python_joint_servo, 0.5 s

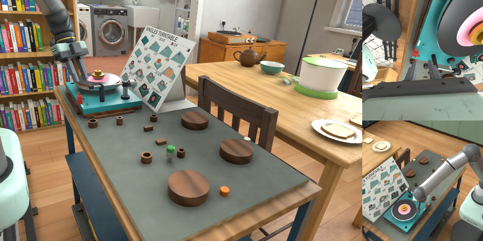R joints -56 28 2 102 -25 68 135, 357 337 937, 18 -41 -89, 91 42 -1, 29. Torso joints 469. Base. Camera 155 -609 1249, 51 74 -44, 85 -53 8
arm.servo_j([-0.971, 0.482, 0.035, 1.784, -0.432, 1.182, 2.362])
arm.gripper.move(0.029)
torso.move(0.469)
base.move(0.000, 0.000, 0.000)

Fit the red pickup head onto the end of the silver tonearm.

arm.servo_j([-1.027, 0.717, -0.059, 1.522, -0.269, 1.516, 2.732])
